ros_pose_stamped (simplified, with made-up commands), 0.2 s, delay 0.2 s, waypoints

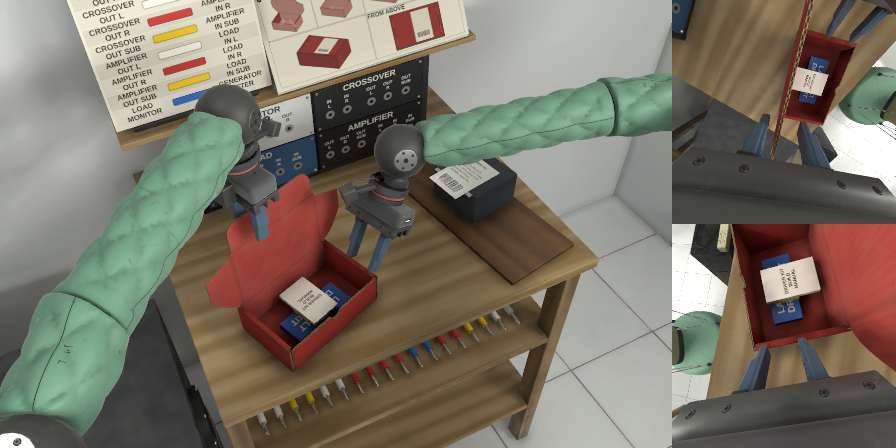R 761 -165 74, -1 47 -88, 100 2 0, 40. L 844 -5 224, 0 0 -100, -100 -2 0, 39. Base. Camera 211 362 968, 52 -45 -73, -69 -72 -6
right_pose: {position: {x: 0.7607, y: -0.1650, z: 0.0739}, orientation: {x: -0.679, y: -0.694, z: -0.169, w: 0.170}}
right_gripper: {position: 0.0403}
left_pose: {position: {x: 0.8444, y: -0.0050, z: 0.2244}, orientation: {x: -0.715, y: 0.699, z: 0.002, w: 0.000}}
left_gripper: {position: 0.0392}
base: {forward: 0.0000, left: 0.0000, turn_left: 0.000}

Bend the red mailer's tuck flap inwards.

right_pose: {position: {x: 0.7607, y: -0.1642, z: 0.0669}, orientation: {x: -0.679, y: -0.694, z: -0.170, w: 0.170}}
left_pose: {position: {x: 0.8392, y: -0.0047, z: 0.2203}, orientation: {x: -0.715, y: 0.698, z: -0.030, w: 0.031}}
left_gripper: {position: 0.0098}
